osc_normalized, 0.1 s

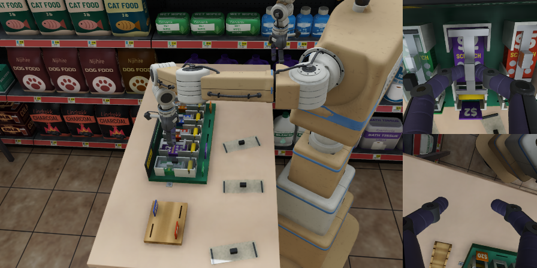R 326 -189 177, 0 0 -100, -70 71 1, 54, tips 0 -36 146, 0 35 146. L 470 340 88, -2 0 -100, 51 -86 -1, 7, tips 0 12 145, 0 -11 146. Base. Camera -189 956 1051, 44 -53 -72, -80 -59 -6

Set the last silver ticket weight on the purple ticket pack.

[0.000, 0.000, 0.000, 0.000, 0.000, 0.000, 0.14, 0.000, 0.000, 0.000, 0.000, 0.000, 0.000, 0.000, 0.000, 0.000, 0.000, 0.000, 0.000, 1.00, 0.000, 0.000, 0.000, 0.000, 0.000, 0.000, 0.000, 0.000, 0.000]
